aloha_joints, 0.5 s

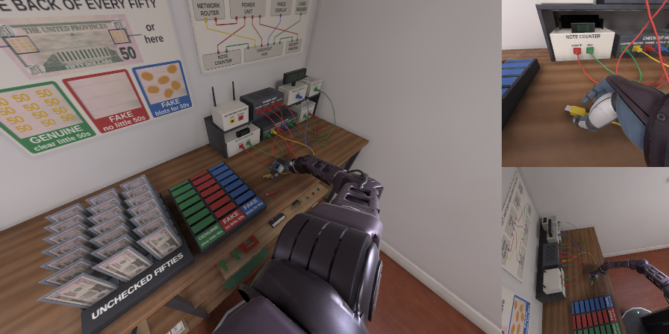R joints -24 62 11 59 134 -34 -25, 364 -565 23, 40 50 -76, 78 -63 0, 15, tips 13 19 104, 13 59 105, 5 36 62, -8 33 55, -18 33 50. Torso joints 699. Base. Head -52 45. Camera 99 -68 623, 44 -56 -71, -79 -61 0
[-0.414, 1.088, 0.189, 1.027, 2.337, -0.596, -0.438, 0.19, 0.013, 0.019, 0.104, 0.013, 0.059, 0.105, 0.005, 0.036, 0.062, -0.008, 0.033, 0.055, -0.018, 0.033, 0.050, 0.699, 0.000, 0.000, 0.000, -0.908, 0.784]

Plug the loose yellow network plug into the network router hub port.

[-0.355, 1.056, 0.152, 0.994, 2.315, -0.590, -0.452, 0.18, 0.012, 0.020, 0.104, 0.012, 0.058, 0.105, 0.005, 0.036, 0.063, -0.008, 0.033, 0.056, -0.017, 0.033, 0.050, 0.699, 0.000, 0.000, 0.000, -0.906, 0.784]
